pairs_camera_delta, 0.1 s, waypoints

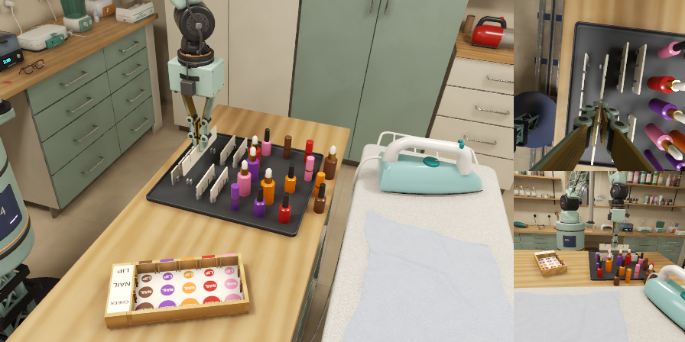R -158 -81 1189, -3 81 58, 94 22 -25, 2. Camera 729, 4 -81 -58

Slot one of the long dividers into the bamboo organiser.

position x=+2 y=+20 z=-97 rotation rx=-0.6 ry=+9.0 rz=+6.2 grip=-2
